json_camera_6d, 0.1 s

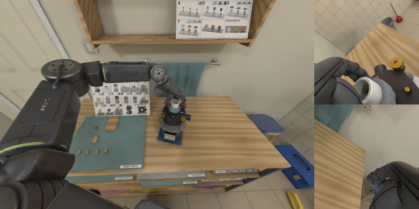R 478 75 265, 0 74 67, 31 -64 71, 81, tips 13 -10 103, 18 89 104, 3 90 105, -11 90 102, -24 88 86. L 92 4 540, 0 74 67, -100 1 -2, 51, tips 14 -7 105, 20 -71 105, 5 -70 105, -9 -36 47, -18 -35 43. Base. Head 18 42. Camera 616, 0 -74 -67
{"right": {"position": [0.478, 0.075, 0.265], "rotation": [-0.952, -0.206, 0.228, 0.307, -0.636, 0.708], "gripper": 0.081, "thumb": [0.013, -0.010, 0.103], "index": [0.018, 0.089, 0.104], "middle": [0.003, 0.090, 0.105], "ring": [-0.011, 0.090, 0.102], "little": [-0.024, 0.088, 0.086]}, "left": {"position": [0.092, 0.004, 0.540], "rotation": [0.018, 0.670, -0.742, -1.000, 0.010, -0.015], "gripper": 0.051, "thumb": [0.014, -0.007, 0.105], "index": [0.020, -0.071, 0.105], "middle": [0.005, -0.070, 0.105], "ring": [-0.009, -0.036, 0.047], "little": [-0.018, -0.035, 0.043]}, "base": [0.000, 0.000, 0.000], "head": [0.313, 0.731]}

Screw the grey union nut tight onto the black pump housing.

{"right": {"position": [0.478, 0.075, 0.265], "rotation": [-0.952, -0.205, 0.229, 0.307, -0.637, 0.707], "gripper": 0.081, "thumb": [0.013, -0.010, 0.103], "index": [0.018, 0.089, 0.104], "middle": [0.003, 0.090, 0.105], "ring": [-0.011, 0.090, 0.102], "little": [-0.024, 0.088, 0.086]}, "left": {"position": [0.092, 0.005, 0.540], "rotation": [-0.104, 0.665, -0.739, -0.995, -0.073, 0.075], "gripper": 0.036, "thumb": [0.013, -0.034, 0.099], "index": [0.019, -0.058, 0.104], "middle": [0.006, -0.058, 0.102], "ring": [-0.009, -0.036, 0.047], "little": [-0.018, -0.035, 0.042]}, "base": [0.000, 0.000, 0.000], "head": [0.313, 0.731]}
